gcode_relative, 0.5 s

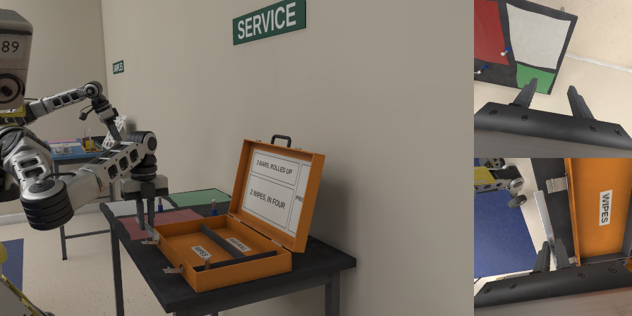R 264 -422 115, 0 0 -100, 97 -25 0, 12. L 520 251 270, 36 -10 -93, 26 96 0, 60. Base. Camera -260 -1393 450, 64 75 -16, 75 -66 -3

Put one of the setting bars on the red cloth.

T1 G91 G1 X19.8 Y30.2 Z-8.9 A-0.1 B-0.3 C0.9 S0.3
